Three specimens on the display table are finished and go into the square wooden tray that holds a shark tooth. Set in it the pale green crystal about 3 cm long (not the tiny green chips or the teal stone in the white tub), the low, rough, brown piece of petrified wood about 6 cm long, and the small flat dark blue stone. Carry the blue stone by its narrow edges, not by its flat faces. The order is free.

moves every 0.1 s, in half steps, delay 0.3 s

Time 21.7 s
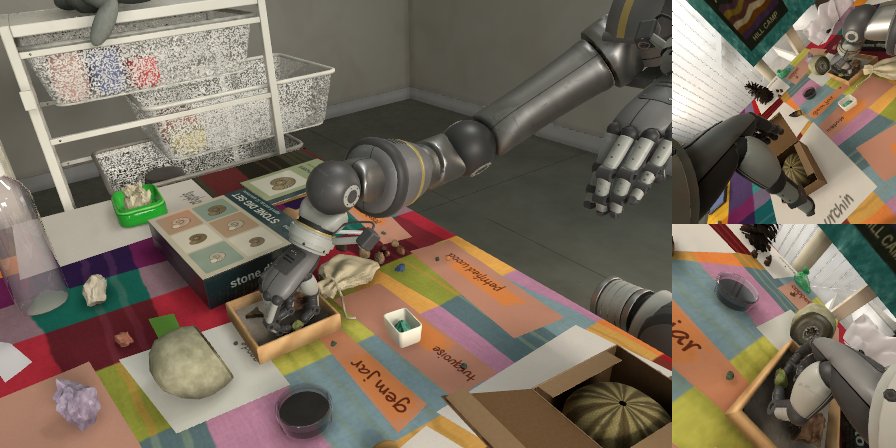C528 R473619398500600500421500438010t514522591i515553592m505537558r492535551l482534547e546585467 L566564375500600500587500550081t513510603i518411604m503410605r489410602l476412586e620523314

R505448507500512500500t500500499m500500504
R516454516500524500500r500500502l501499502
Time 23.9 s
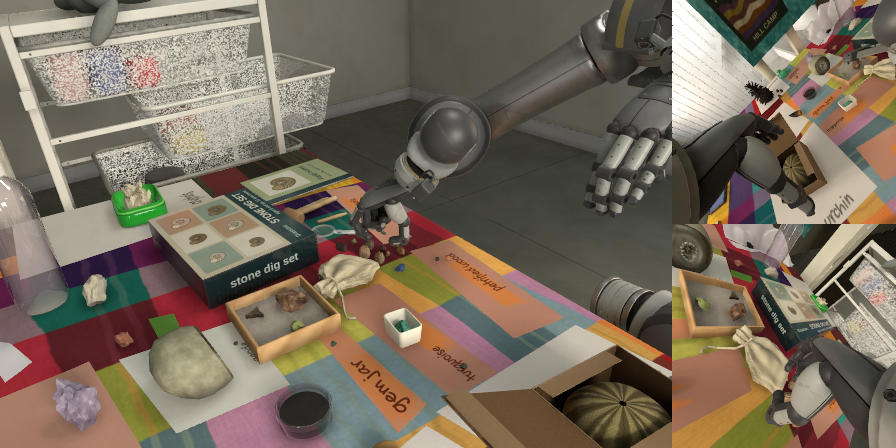C528 R506605429499600500412499548017t514519590i514560592m505537562r492533556l482533550e550584491 L566563375500600500587500550081t513510603i518411604m503410605r489410602l476412586e620523314

R516524516498526498500e492474503
Re496492499
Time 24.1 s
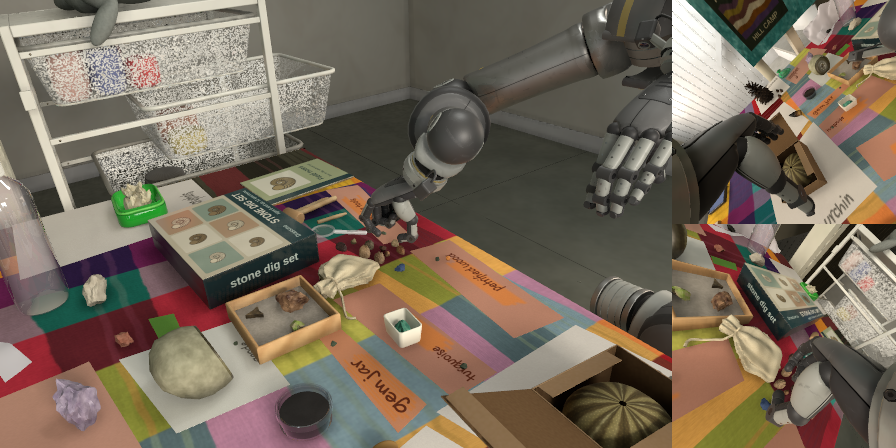C528 R510606433499600500419499558017t514519590i514560592m505537562r492533556l482533550e546574496 L566564375500600500587500550081t513510603i518411604m503410605r489410602l476412586e620523314

R500500500500502500500
hold
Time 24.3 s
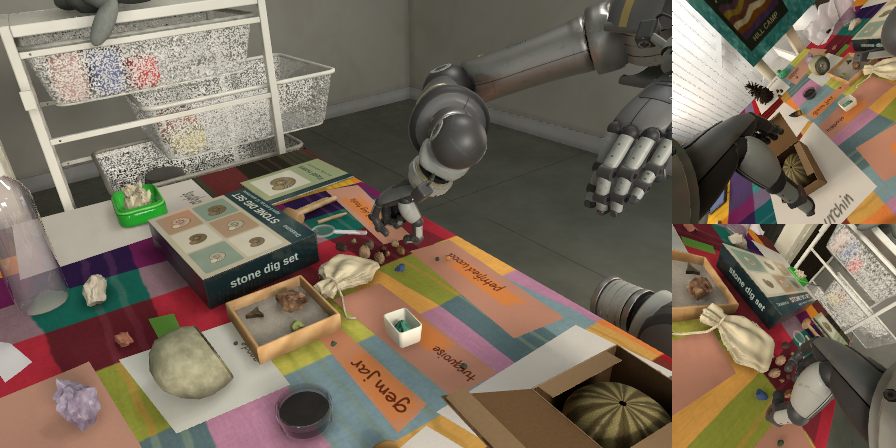C528 R513609435499600500427500568017t514519590i514560592m505537562r492533556l482533550e544567497 L566564375500600500587500550081t513510603i518411604m503410605r489410602l476412586e620523314

Ri500499500
R500512500500500500500t501504500i501496500
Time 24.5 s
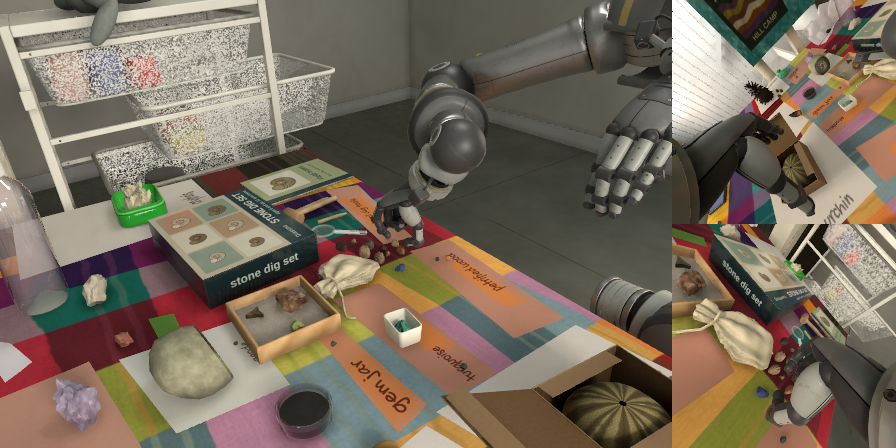C528 R513610435500600500429500570017t514519590i514560592m505537562r492533556l482533550e543566497 L566564375500600500587500550081t513510603i518411604m503410605r489410602l476412586e620523314

R500530500500504500500t500502500i500497499e498496498
R498544500t500508498i501492497m500500498r500500498l500501498e497498496
